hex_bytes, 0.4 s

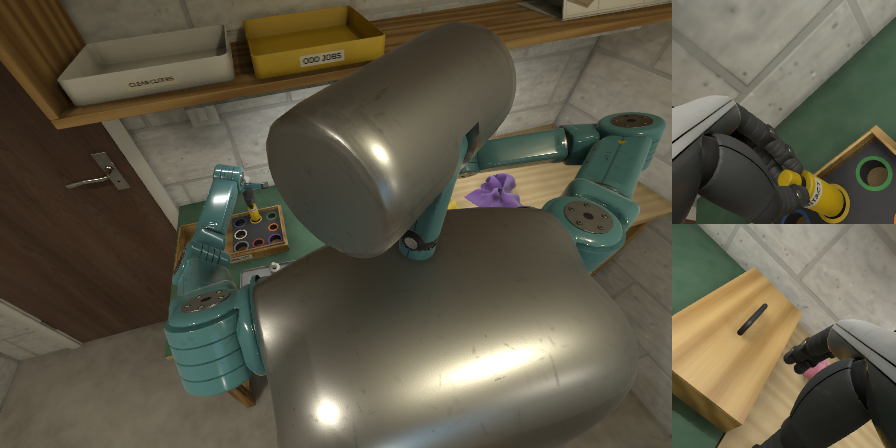R 202 605 631, 0 100 0, -27 0 96, 96, tips 15 -12 123, 21 106 124, 4 106 125. L -328 699 734, 0 100 1, 27 1 -96, 9, tips 15 -32 124, 22 -57 125, 4 -57 125. Base. Camera 1609, -4 75 66, 100 6 0

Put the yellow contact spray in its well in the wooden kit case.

8008008008008008000008008008008008008008008008007FE80D84B87B7E2800FFF800800800800800800800800800800800800
